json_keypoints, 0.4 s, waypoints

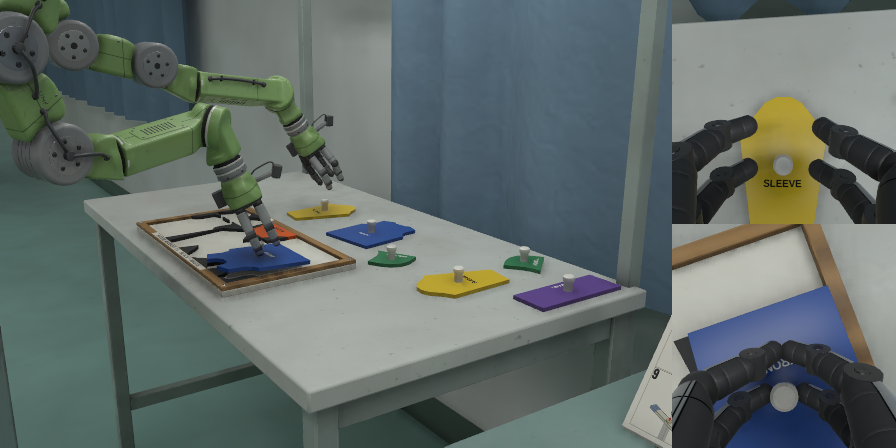R 425 -151 60, 36 -12 -93, -31 -95 0, 0, tips 18 -8 146, 18 6 146, -18 16 146, -18 -16 146. L 754 169 90, 51 -6 -86, -11 -99 0, 40, tips 18 28 147, 18 -28 147, -18 -28 146, -18 28 147. Base. Camera -160 -1426 491, 49 83 -27, 86 -51 -2
{"right": {"points": [382.4, -136.9, 170.8, 428.3, -141.5, 59.6, 422.1, -160.6, 59.6], "thumb": [18.4, -7.5, 146.1], "index": [18.4, 5.6, 146.1], "middle": [-18.4, 16.0, 146.2], "ring": [-18.4, -16.0, 146.4]}, "left": {"points": [692.5, 176.2, 193.1, 750.5, 139.3, 90.3, 757.0, 199.0, 90.0], "thumb": [18.4, 28.2, 146.7], "index": [18.4, -27.8, 146.6], "middle": [-18.4, -28.3, 146.3], "ring": [-18.4, 28.2, 146.8]}, "base": [0.0, 0.0, 0.000]}

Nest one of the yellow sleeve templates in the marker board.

{"right": {"points": [381.3, -137.9, 170.3, 426.7, -142.2, 58.8, 420.6, -161.4, 58.9], "thumb": [18.4, -4.9, 145.0], "index": [18.4, 1.6, 144.2], "middle": [-18.4, 12.1, 144.8], "ring": [-18.4, -11.7, 144.7]}, "left": {"points": [693.7, 176.8, 191.8, 752.1, 140.2, 89.2, 758.6, 199.8, 89.1], "thumb": [18.4, 27.9, 146.2], "index": [18.4, -28.0, 146.1], "middle": [-18.4, -28.4, 146.2], "ring": [-18.4, 28.1, 146.6]}, "base": [0.1, 0.1, 0.000]}
